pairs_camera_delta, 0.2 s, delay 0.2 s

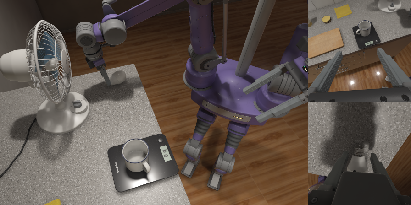R -210 -106 1049, 13 56 81, -48 -68 55, 50. L 246 1 589, -73 50 47, -9 -74 66, 80. Camera 797, -1 -63 -78

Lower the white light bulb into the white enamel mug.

R: position x=+0 y=+21 z=+24 rotation rx=+0.0 ry=-0.3 rz=-0.3 | L: position x=+0 y=+0 z=+0
